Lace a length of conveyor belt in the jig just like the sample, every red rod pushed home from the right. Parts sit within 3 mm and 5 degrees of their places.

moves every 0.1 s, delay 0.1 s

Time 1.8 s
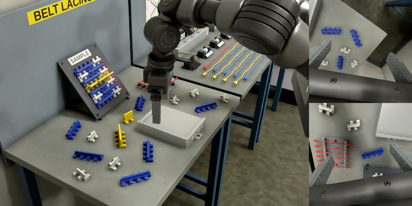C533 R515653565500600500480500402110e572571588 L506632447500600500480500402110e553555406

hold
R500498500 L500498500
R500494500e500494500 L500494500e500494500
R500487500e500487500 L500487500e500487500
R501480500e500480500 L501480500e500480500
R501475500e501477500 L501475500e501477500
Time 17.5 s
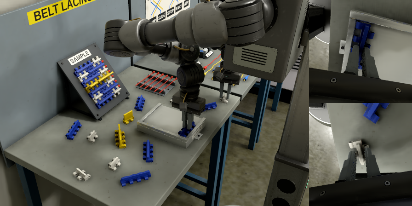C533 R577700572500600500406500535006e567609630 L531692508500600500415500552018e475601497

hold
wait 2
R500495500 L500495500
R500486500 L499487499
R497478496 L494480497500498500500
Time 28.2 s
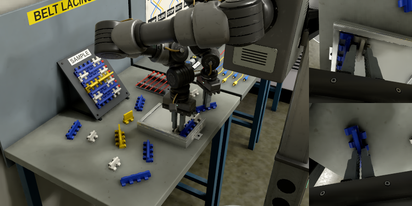C533 R555700556500600500458500591005e546604610 L523692505500600500415500552018e470598488

hold
R500495500 L500496500
R500487500 L500488500
R497478496500498500500 L498481496500502500500
R493473490500495500500 L494477490500504500500
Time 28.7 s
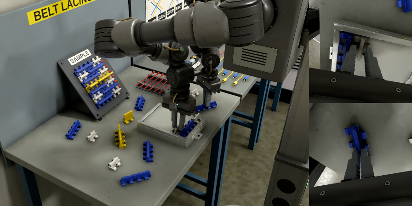C533 R555697555500600500458500591005e545600610 L522690505500600500415500552018e469595488

R486471480501490500500 L487478481500507500500
R479470470501485500500 L480479472500510500500
R471475459500480500500 L473486461500513500500
R465483450500476500500 L467495452500516500500e480490425
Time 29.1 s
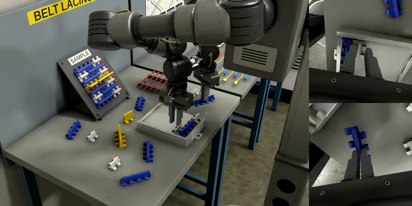C533 R549686547500600500445500584005e536591599 L517681498500600500421500561018e463588476

R464494448500474500500 L464504447500518500500e485495408
R467502452500476500500 L462507446500519500500
R474508461500481500500 L462508445500519500500
R481510471499486500500 L462508446500519500500
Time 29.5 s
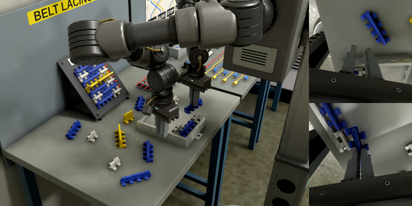C533 R536684528501600500422500562005e530590581 L503682478500600500437500578018e460586439

R488510483499491501500 L465509449500518500500
R494510493499495501500 L469512455500516500500
R499509498 L475514464500514501500e521496449
L481513473500511501500e517499465
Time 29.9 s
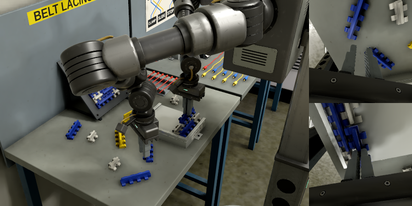C533 R532688522500600500415500553005e530592576 L490687458501600500456500590018e469584409

L487512482500507501500e513504478
L493511490500504500500e508506487
L497508496e504506495
Le502504498
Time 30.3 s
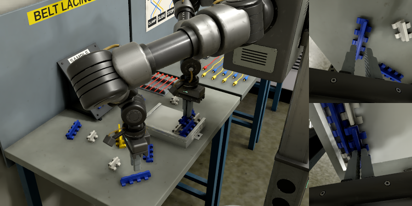C533 R532689522500600500415500553005e530592576 L486691452500600500464500593018e473586403

Re499496498 L501501501
hold
hold
R501501501
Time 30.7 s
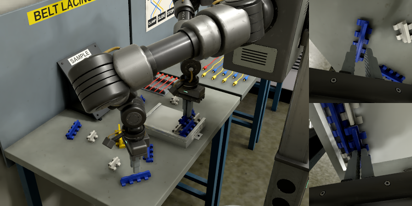C533 R532689522500600500415500553005e530591576 L486692452500600500464500593018e473586403

R501502502
R501504502
R500505501
R500507500
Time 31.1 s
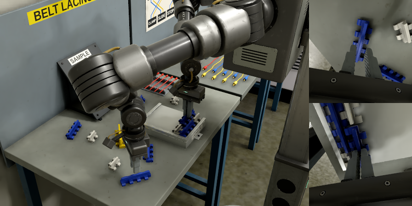C533 R532690522500600499415500553005e530592576 L486692452500600500464500593018e473586403

R501508499e503513500
R502505499e504515502
R502503499e504513502
Re502506501
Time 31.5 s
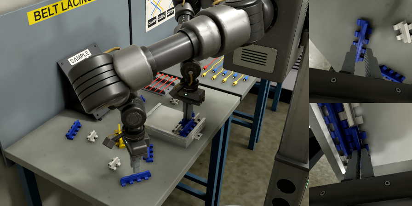C533 R532692522500600500415500553005e531597577 L486692452500600500464500593018e473586403

hold
R501501500500500500500
hold
hold
L500507500
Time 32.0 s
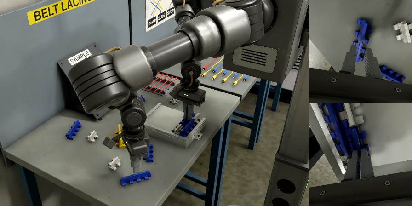C533 R533692522500600500415500553005e531597577 L486692452500600500464500593018e473587403

L500515500
L500520500
L500520500
L500513500
